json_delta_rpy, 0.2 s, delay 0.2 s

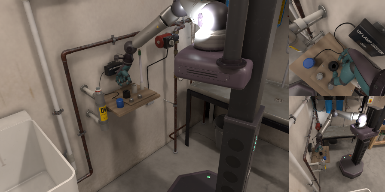R 600 -64 84, -36 16 -92, 93 -1 -37, 27, tips 16 18 107, 16 76 108, 6 43 74, -10 41 66, -22 39 60. Base. Camera -236 842 663, 54 -70 -47, -81 -58 -6

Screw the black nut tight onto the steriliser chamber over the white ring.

{"arm": {"position": {"x": -0.3, "y": 0.1, "z": -0.1}, "rotation": {"roll": 0.0, "pitch": 0.0, "yaw": 0.3}}}
